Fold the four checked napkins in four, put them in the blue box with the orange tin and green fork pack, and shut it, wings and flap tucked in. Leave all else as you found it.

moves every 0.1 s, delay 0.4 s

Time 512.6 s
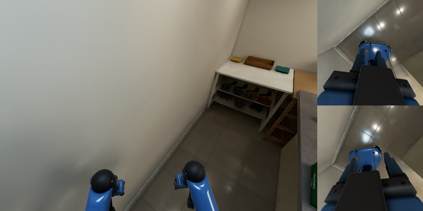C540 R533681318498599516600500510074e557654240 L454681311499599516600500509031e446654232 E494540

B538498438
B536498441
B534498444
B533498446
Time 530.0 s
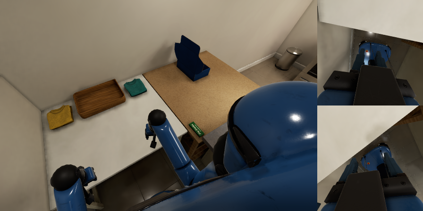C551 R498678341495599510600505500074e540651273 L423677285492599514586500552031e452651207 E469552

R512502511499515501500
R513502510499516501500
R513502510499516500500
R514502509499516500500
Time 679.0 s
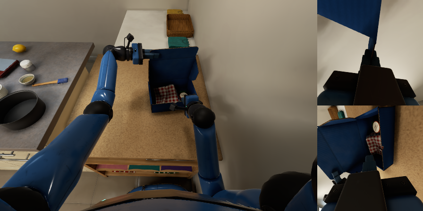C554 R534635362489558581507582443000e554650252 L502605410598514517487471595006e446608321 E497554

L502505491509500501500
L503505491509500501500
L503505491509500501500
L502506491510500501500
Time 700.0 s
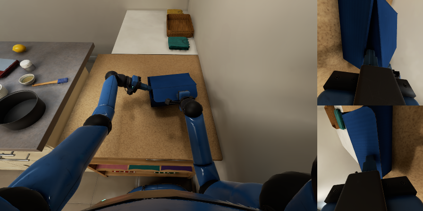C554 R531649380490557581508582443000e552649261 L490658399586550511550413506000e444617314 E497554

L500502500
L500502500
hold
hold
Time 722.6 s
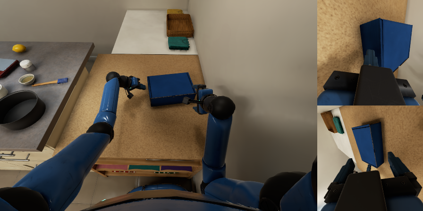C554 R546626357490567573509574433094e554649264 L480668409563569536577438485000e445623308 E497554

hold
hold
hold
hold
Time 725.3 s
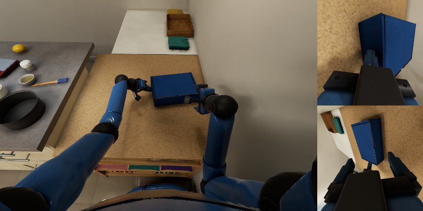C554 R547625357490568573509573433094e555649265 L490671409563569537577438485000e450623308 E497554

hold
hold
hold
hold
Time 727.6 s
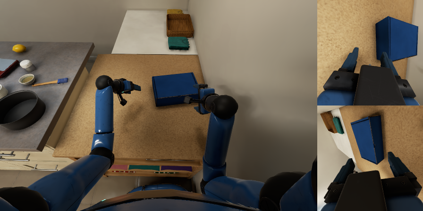C554 R547625357490568573509573433094e554649265 L465651390540576552590457493068e445640285 E497554

L485487477503496505500
L485487477503496506507
L486487476502496506500
L487487475502496505505
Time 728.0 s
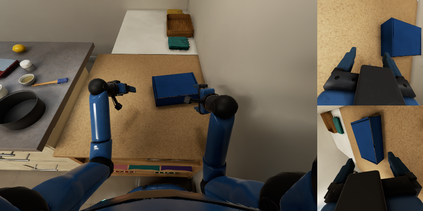C554 R547625357490568573509573433094e554649265 L458644380529576558594466497080e445643279 E497554

L489489477502496505500
L491491480502497505500
L494494486501498503500
L496496491501499502500
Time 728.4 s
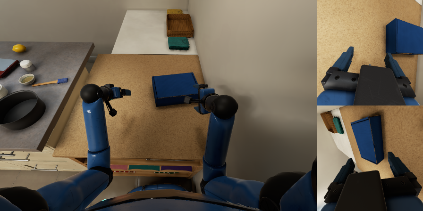C554 R547625357490568573509573433094e554649265 L451639370519576563596474502092e445646271 E497554

L498498495
hold
hold
hold
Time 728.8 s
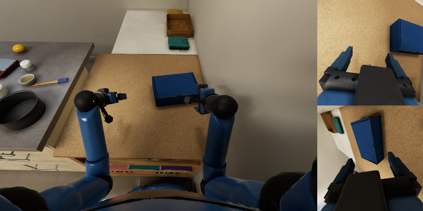C554 R547625357490568573509573433094e554649266 L447635362512575565598479506092e445647267 E497554

hold
hold
hold
hold
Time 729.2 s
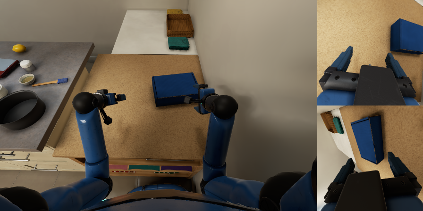C554 R547625357490568573509573433094e554649265 L447635361512575566598480506092e445647266 E497554

hold
hold
hold
hold
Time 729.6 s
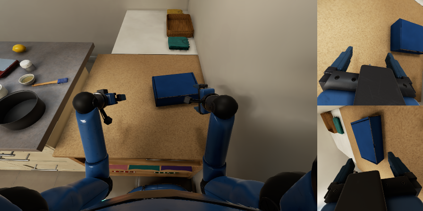C554 R547625357490568573509573433094e554649265 L447635361512575566598480506092e445647266 E497554

hold
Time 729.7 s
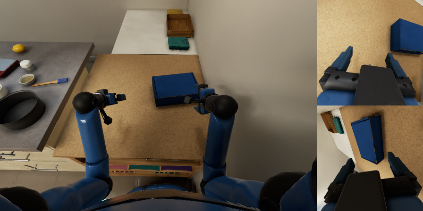C554 R547625357490568573509573433094e554649265 L447635361512575566598480506092e445647266 E497554

hold
hold
hold
hold
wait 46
done
